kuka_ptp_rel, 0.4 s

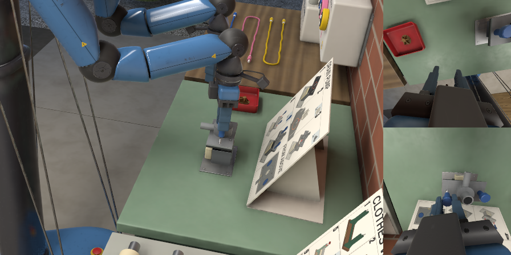R joints -32 23 79 0 -102 -167, 500 41 993, 0 -1 -100, -32 95 -1, 24. L joints 12 -1 111 1 -110 -30, 416 287 999, 0 -1 -100, -30 -95 1, 40. Torso joints 845. Base. Camera 684 -1128 1717, -19 82 -53, 96 27 8

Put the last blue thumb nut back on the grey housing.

R: PTP_REL {A1 0.06, A2 -0.02, A3 0.02, A4 0.03, A5 0.01, A6 -0.06}
R: GRIP(0.2)
L: PTP_REL {A1 2.98, A2 -0.65, A3 0.33, A4 -0.10, A5 0.24, A6 16.54}
